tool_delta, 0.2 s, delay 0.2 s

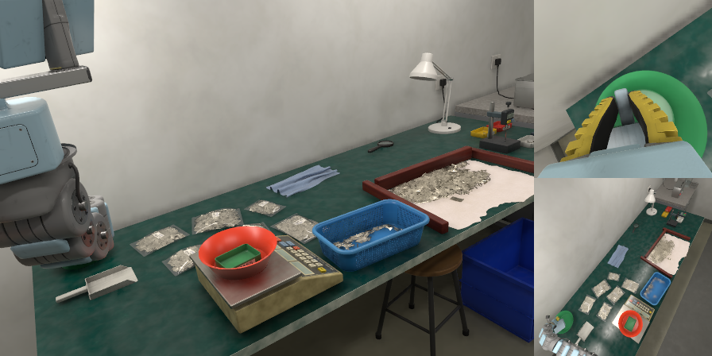R -816 649 1345, -8 87 50, 99 0 16, 18. Base. Camera 1503, -5 37 93, 99 13 0

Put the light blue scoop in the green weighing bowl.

R488512525500500500494 B500500500
